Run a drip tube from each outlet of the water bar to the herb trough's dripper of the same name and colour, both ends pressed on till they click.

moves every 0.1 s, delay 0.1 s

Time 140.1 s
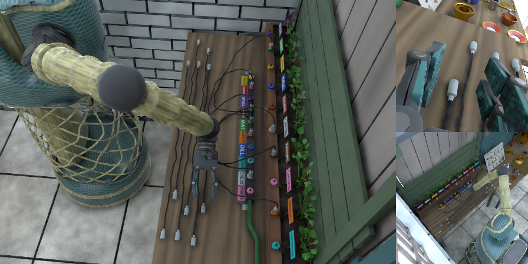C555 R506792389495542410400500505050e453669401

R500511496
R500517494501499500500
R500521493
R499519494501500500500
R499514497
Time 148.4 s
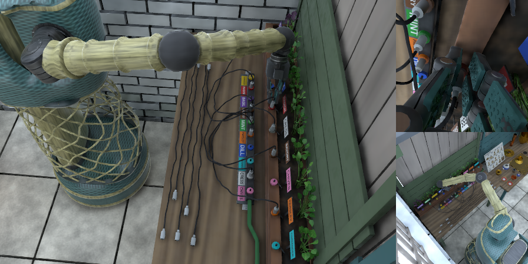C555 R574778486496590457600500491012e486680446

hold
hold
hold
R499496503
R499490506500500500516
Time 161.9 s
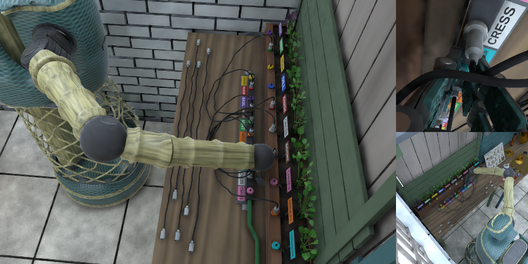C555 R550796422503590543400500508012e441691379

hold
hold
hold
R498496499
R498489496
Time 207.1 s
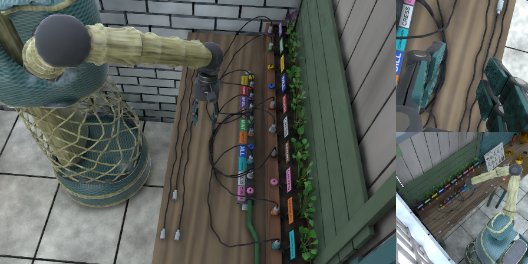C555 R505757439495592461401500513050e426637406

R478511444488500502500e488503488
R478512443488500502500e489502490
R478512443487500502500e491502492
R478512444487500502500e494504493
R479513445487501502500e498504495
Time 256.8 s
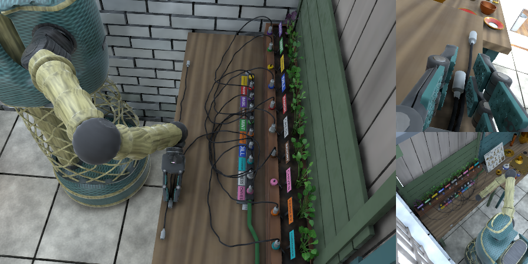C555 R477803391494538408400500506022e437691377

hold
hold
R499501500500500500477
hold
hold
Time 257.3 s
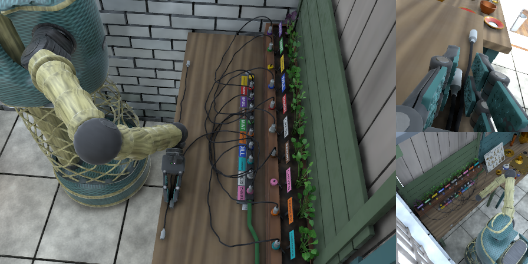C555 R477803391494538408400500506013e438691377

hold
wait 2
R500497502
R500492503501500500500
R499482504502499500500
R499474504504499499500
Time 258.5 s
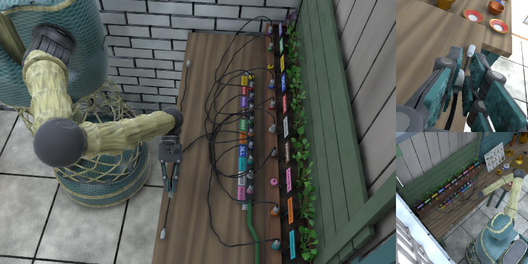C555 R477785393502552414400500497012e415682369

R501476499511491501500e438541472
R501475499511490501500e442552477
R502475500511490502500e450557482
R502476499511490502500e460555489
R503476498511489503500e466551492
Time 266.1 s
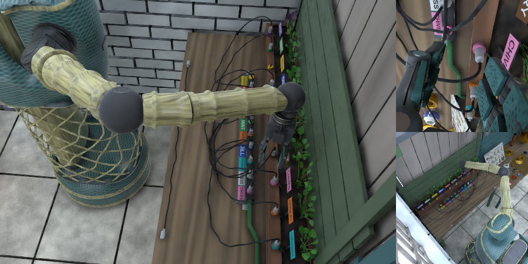C555 R558757405488596473590499457050e449680391

R464487484509533495500
R461492484508533494500
R459496484506533493500
R458497484505533492500
R458497484505533491500
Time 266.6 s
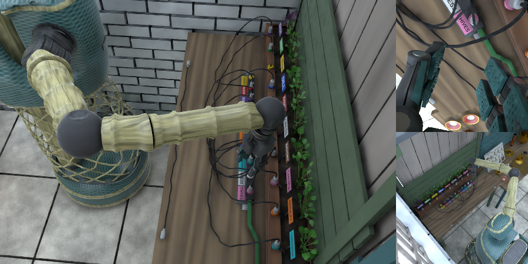C555 R537752396491599494548499412050e424683373

R457498484504533491500
R456498485503532491500
R457498486501532490500
R456498487499533490500
R457499487498533490500
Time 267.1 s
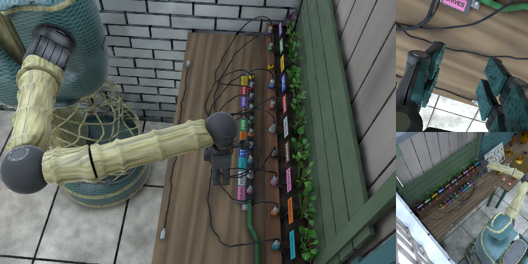C555 R513751387510600498487500401050e391699357

R459502487497532490500
R461506487495531489500
R464510487492530489500
R467513487490530489500
R469514487489530489500
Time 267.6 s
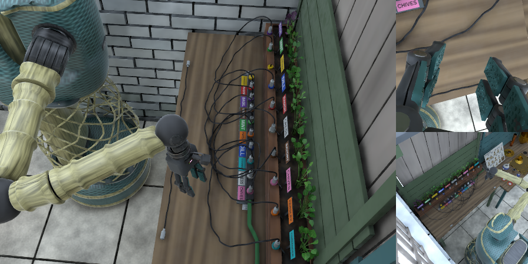C555 R493755379526594478434500425050e368729353

R469516488487531490500
R470517488485531492500
R472517488484530494500
R474518489484529496500
R477522489483527497500
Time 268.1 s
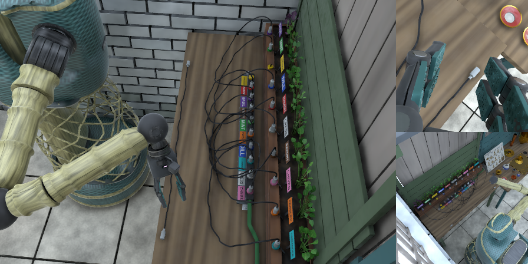C555 R479763372519582445405501468050e361740354

R481527490481525498500
R487535491479520500500
R493540493479515501500
R497540494481511502500
R499536496484508502500e555461505
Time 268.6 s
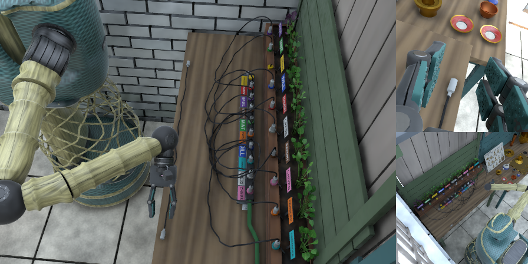C555 R472781367495556417400500506050e372726353

R500526498489506501500
R500516499494503501500
R499507500497501500500
hold
R499500501
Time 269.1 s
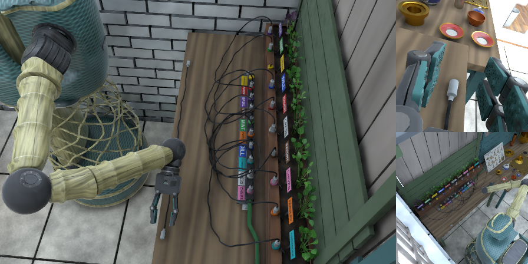C555 R472792366488542410401500514050e391714355

hold
hold
hold
R499504499501500500475
R498510496
R498517493501500500500
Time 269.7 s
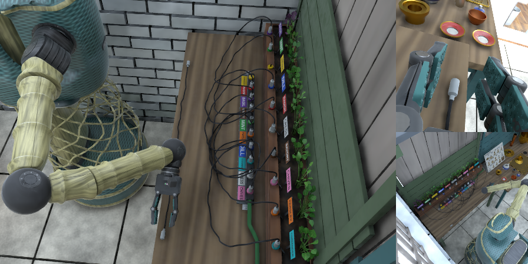C555 R472794365488543411401500514026e391715355

R498521492501500500500
R498519494501500500500
R498514498
R499509500
R499505500
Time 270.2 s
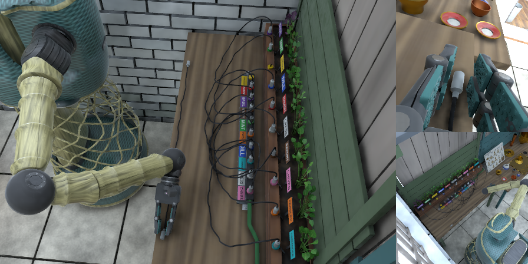C555 R472803362488544411401500514025e393715355

hold
R499501501
R499500501500500500475
hold
hold
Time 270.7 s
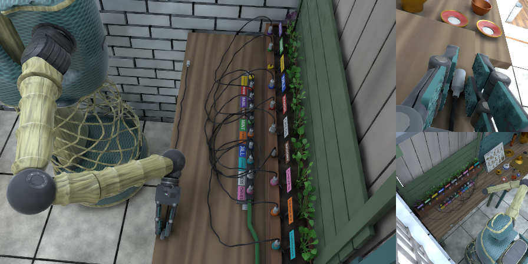C555 R472803362487544411401499514013e393716355

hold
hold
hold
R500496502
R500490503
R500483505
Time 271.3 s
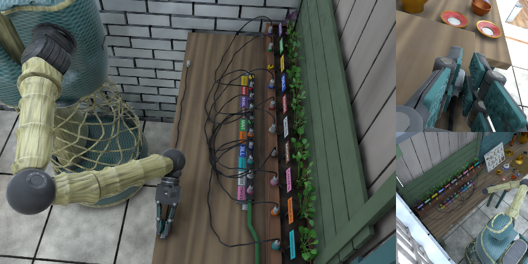C555 R472801362488544411401499514012e392715355

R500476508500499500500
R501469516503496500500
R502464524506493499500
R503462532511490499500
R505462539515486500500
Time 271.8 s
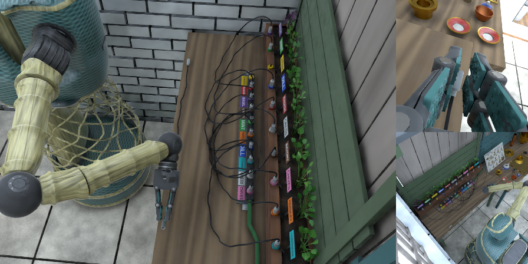C555 R473784372497553415400500503006e382718353

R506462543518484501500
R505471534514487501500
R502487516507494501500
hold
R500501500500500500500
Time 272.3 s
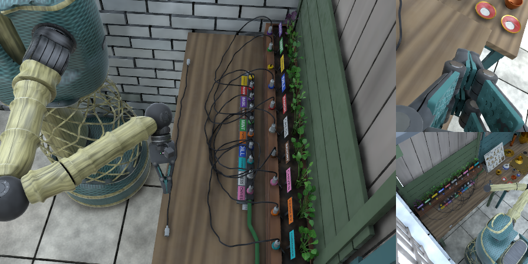C555 R475772385510569428401499485000e375722353

R499501500499500500530
R498503497497501499500
R498508491494503499540
R498515483491504499529
R498520478488505498500
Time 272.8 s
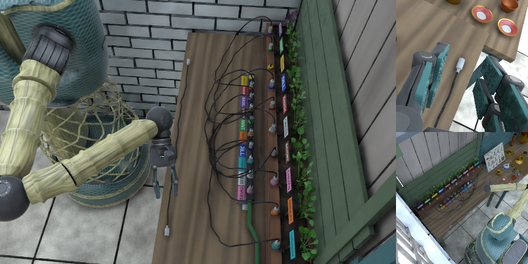C555 R475776381508562422401499489051e376721353

R497524476486506498500
R498527478486506499500
R498526483489505499500
R498521488493503500500
R498514493496502500500
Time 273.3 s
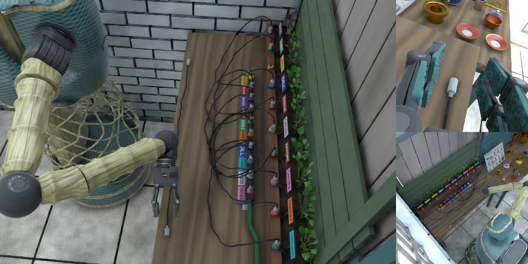C555 R475789370501545411400500499050e384717354

R499509497498501500500
R500504500499500500500
hold
hold
R499504499501500500477
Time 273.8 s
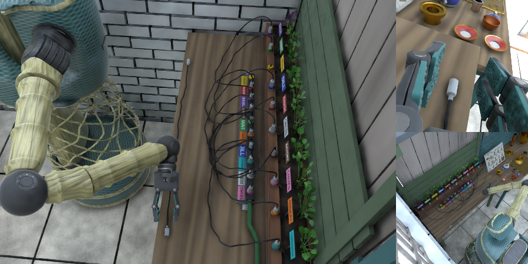C555 R475792368500542409400500500050e388716354

R499510496
R499517493
R499520493501499499500
R499518495
R498514497501500500500
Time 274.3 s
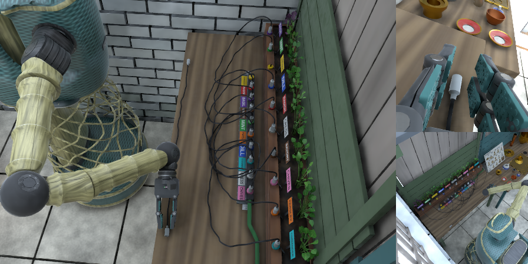C555 R475800365501544410400500499027e389717354

R499509500
R500505501
hold
hold
R499500501500500500473
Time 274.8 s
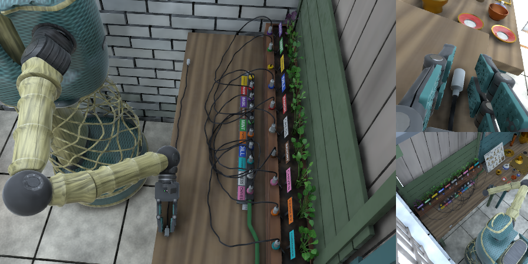C555 R475803364500544410400500499027e391717355

hold
hold
hold
hold
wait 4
R500500501
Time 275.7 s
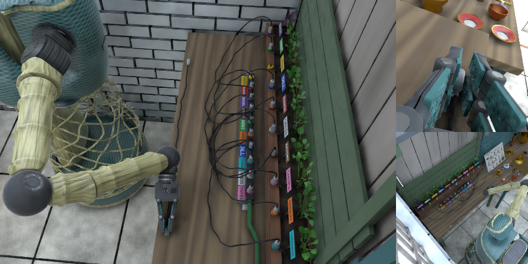C555 R475803365500544410400500499012e391717355

hold
hold
hold
R499495502
R499490503
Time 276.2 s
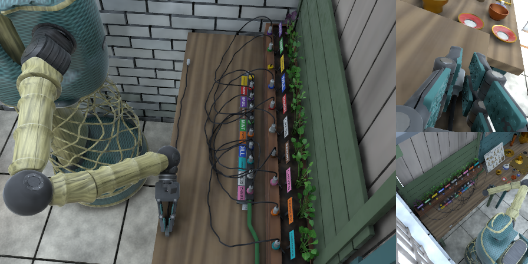C555 R475803365500544410400500499012e391716355

R499482506
R500474509500498500500
R501467517503496500500
R502463525508493500500
R505460534513489501500
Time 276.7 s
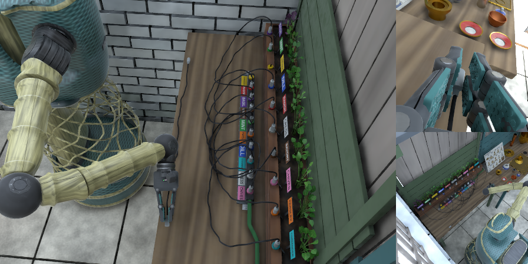C555 R476787372506550414400500493012e381719353

R506460541516486502500
R508460545518485503500
R509461546519484505500
R510462546520483506500
R512465547519483507500
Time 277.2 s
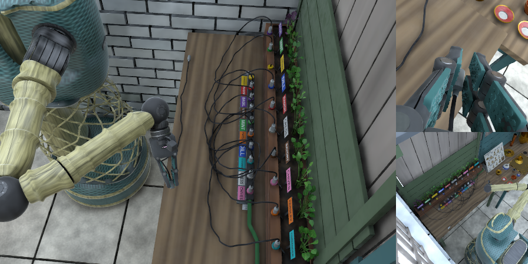C555 R479768393522574436405500467012e375722353

R516471549517482508500
R520477551516480509500
R524483553514478509500
R526488554513478509500
R528492556512477510500
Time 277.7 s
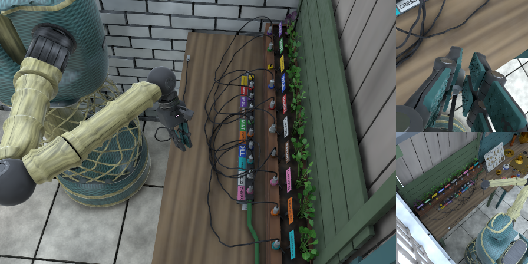C555 R489754420525592469424499435012e385703355

R530493557511477510500
R530493557510477511500e551463525
R530493558508477512500e556468529
R531494559507477512500
R531495560506477513500
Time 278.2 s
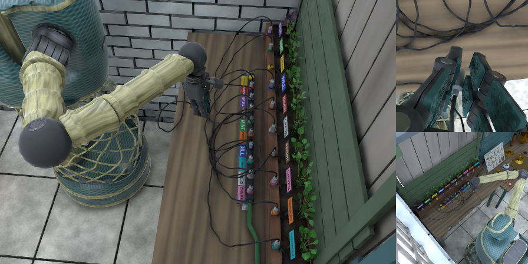C555 R505750451512599493459499409012e411679369

R531496560505476513500
R532497560504476512500
R531499559502476510500e562495548
R531501559501476509500e560501550
R531504559500476508500
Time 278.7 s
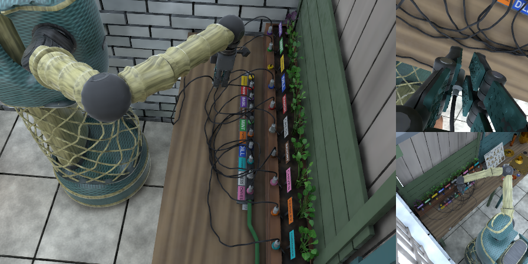C555 R522747483490600499504499400012e445668393

R530505559499475506500
R529504558499475505500
R528504558498475505500
R528505557497475505500
R528507557496475505500
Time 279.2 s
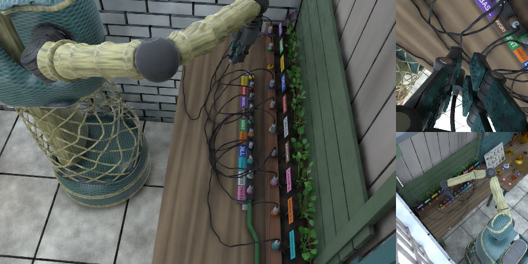C555 R540749518480597487554500416012e477671434

R526511552496474505500
R524518544495474504500
R522529532495474503500
R520539521494473503500
R517545513494473502500
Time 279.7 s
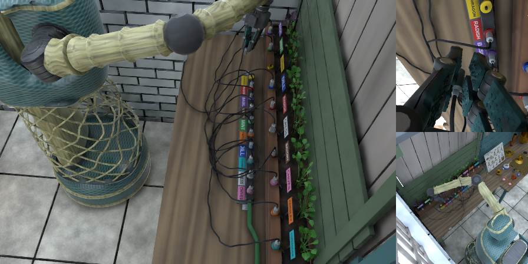C555 R553759538481594471585501447012e489679461

R513545509495474501500
R507539506496477500500
R503532502497481500500
R500521501499487500500
R499512501500493500500
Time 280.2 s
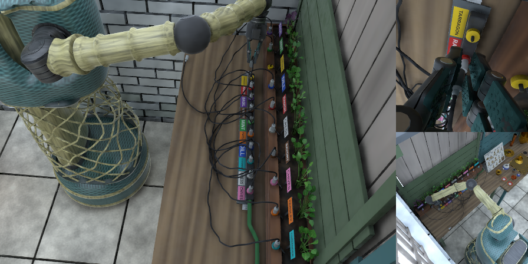C555 R558779541494590458599501487012e494690473

R499505500500497499500
R499502500
hold
hold
R500505502
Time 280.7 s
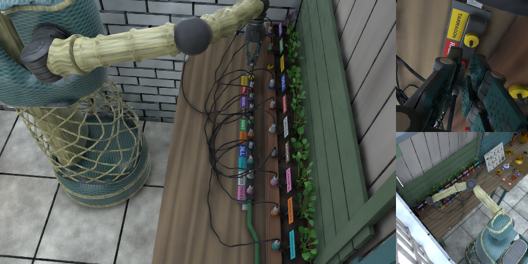C555 R558782541497591458600500491012e494691472

R501511503499500500500
R503517505498500500500
R505520506498500500500
R503520505
R502517503
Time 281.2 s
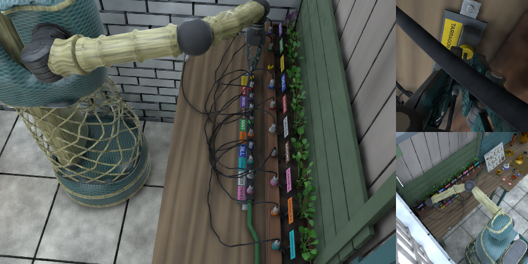C555 R560790543496590456600500491012e496696477

R501512502
R499510501
R499510501
R499511500501500500500
R498515500503500500500
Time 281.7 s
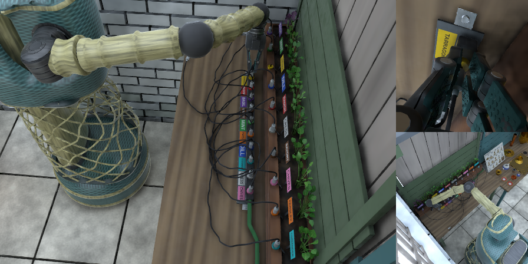C555 R560795543496590456600500491012e497699478

R498518499
R498521498504500501500
R498523498
hold
R498517499
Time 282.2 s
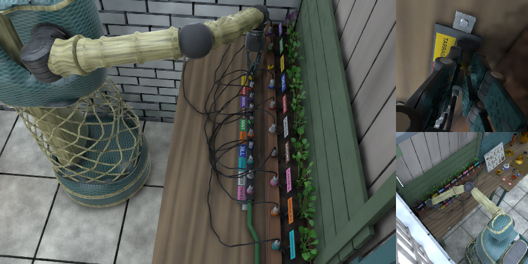C555 R560797543497590456600499492012e497700478

R498511500502500501500
R498505500501500501500
R499501501500500500500
R499498501500500500500
R499497501
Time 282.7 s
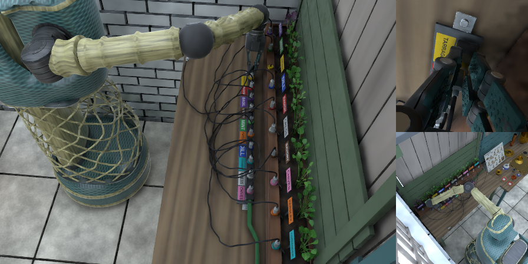C555 R560797543496590456600500492012e497700478

hold
R499497501499500500500
hold
hold
R499499501
R499500501499500500514
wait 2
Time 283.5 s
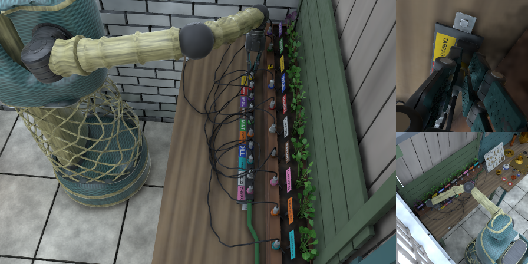C555 R560796543496590456600500492024e497700479

hold
R499501502
R499496504
R499489506
R500479510
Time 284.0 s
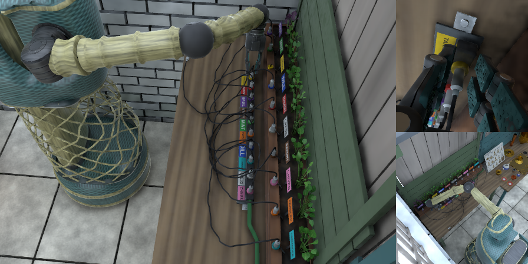C555 R560796544496589456600500492027e497700479

R500470514500500500508
R501460518
R501453520500500500514
R501446519
R501442519499500500507
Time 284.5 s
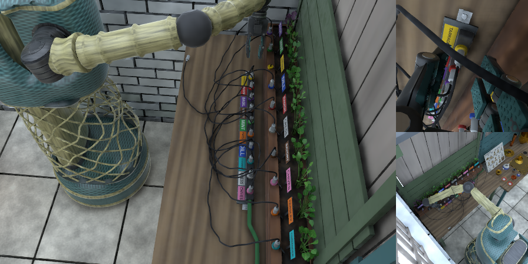C555 R561777552496590456600500492043e495691484

R501439518
R499438518500500500500
R492443516503500500500
R482454513507500499500e487467492
R468471508512500499500e486466471
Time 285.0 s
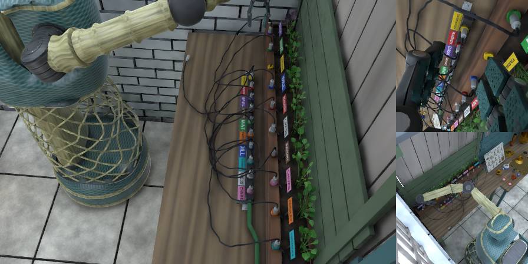C555 R560744561496590457600500492050e490677491

R455485504517500498500
R444500501520500498500
R438508500523501499500
R435514500524501499500
R436517500524500499500e491521424
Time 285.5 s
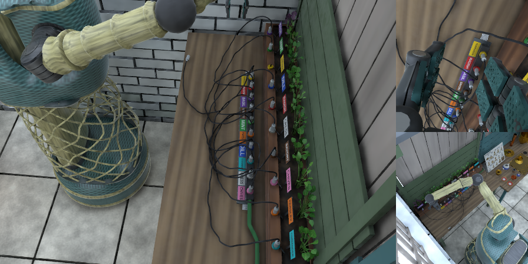C555 R532738563501600492600499492050e481665456

R439523499526500499500e492535423
R445530497528500499500e489543424
R450539495530500499500
R453545495532500499500
R459549495532500499500
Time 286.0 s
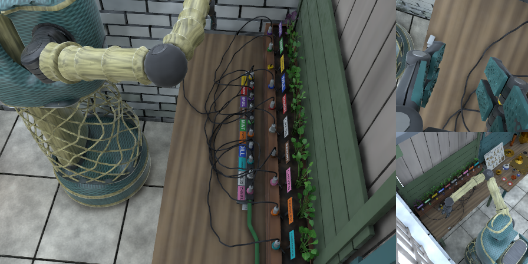C555 R502753561505591542600499492050e475687417

R466551495531500498500
R475552496528500498500e479578451
R483551496525499499500e478579459
R490549496522499499500
R495543497518500499500
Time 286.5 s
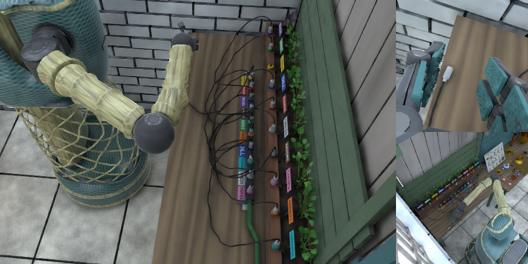C555 R489777558507561579600500492050e467718397

R496532498513501499500
R497521499509501499500
R498511501
hold
hold
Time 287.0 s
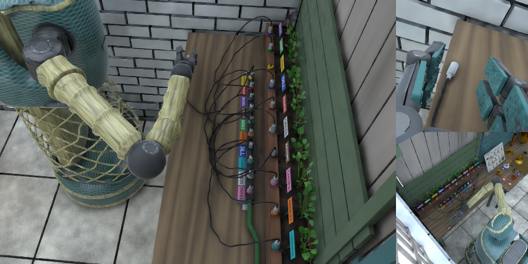C555 R489791556508542590600500491050e461737391

R497501502
R497501502500500500477
R497503506500501500500
R497506511500503500500e502514504
R496509516500504500500e501530506
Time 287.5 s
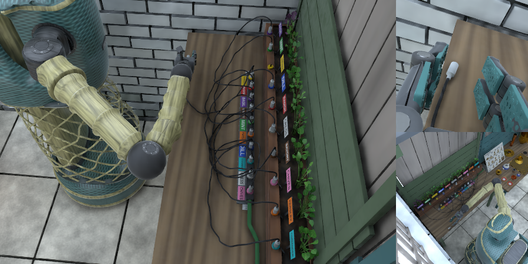C555 R489792557508542590600500491034e461738391

R497510519499506500500e499542508
R497512519499507500500e499543511
R498513519500507500500e499539512
R498515519500507500500e497541512
R499514513500505499500e496530509
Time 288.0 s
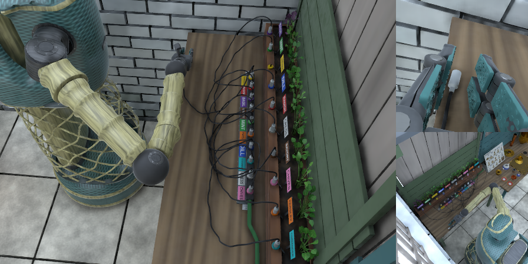C555 R487797566517543588598500481027e462760397

R499512507e496516503
R499509502
R499506501
R499503501
hold
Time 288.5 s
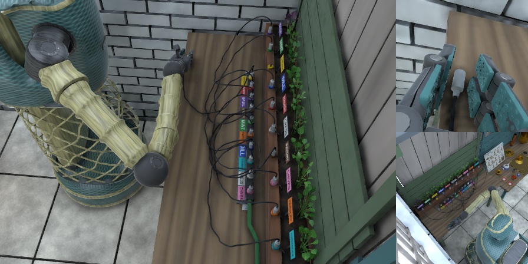C555 R487803570521543588597500476027e461770401

R499500501500500500473
R499500501
hold
hold
hold
